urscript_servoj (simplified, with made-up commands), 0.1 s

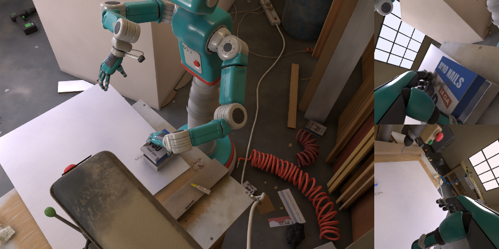R joints 112 19 -73 90 68 -98 66, 415 -15 258, 0 0 -100, 100 0 0, 63, tips 10 -8 81, 14 69 82, 3 70 83, -8 70 80, -19 69 68. L joints 55 39 -28 76 91 -91 -76, 400 161 70, 12 -12 -99, 6 99 -11, 63, tips 10 11 80, 13 -74 79, 2 -71 82, -9 -71 80, -18 -67 69. Torso joints 235. Camera 772 647 1038, -42 -41 -81, -71 70 1
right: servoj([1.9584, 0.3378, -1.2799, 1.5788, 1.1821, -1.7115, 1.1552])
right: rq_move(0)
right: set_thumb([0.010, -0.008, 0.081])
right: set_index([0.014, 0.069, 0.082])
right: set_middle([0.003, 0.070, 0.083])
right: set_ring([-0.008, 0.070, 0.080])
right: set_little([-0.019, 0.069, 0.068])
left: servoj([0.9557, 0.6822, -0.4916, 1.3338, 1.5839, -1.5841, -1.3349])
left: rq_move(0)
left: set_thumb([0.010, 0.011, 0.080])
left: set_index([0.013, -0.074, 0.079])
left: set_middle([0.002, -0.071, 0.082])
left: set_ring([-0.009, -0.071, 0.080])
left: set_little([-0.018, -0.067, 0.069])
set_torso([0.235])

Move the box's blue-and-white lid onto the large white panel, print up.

left: servoj([0.9902, 0.6269, -0.5194, 1.3053, 1.5514, -1.5689, -1.3125])
left: rq_move(18)
left: set_thumb([0.008, 0.008, 0.081])
left: set_index([0.014, -0.071, 0.080])
left: set_middle([0.003, -0.066, 0.083])
left: set_ring([-0.008, -0.067, 0.081])
left: set_little([-0.019, -0.067, 0.068])
